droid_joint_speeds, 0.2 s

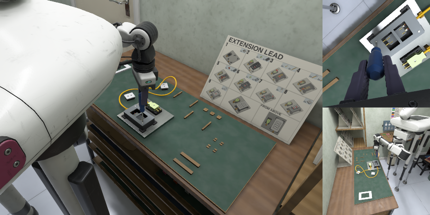R joints -54 102 67 138 -116 -98 -39, 515 -83 171, -1 4 -100, 75 66 2, 22. Torso joints 553. Base. Camera -12 -348 636, 71 26 -65, 37 -93 2

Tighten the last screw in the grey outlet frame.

[0.01, 0.04, -0.03, 0.03, 0.02, 0.00, 2.16, 0.89, -0.007, 0.000, 0.000, 0.00]
